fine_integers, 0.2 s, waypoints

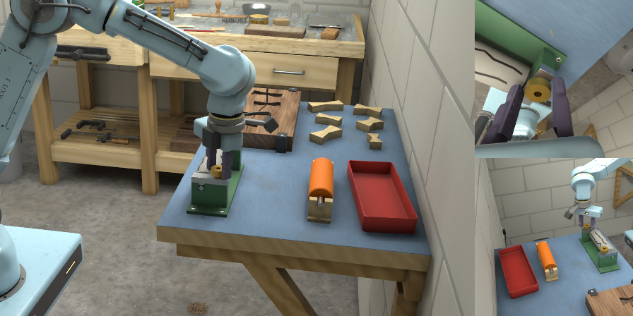R 526 111 89, -1 1 -100, 72 -69 -1, 38. Camera 683 -867 571, -12 90 -42, 99 15 3
52643,11052,8873,-28827,-12246,68,3800

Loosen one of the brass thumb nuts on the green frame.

52079,10764,8873,-30379,-7582,20,3200
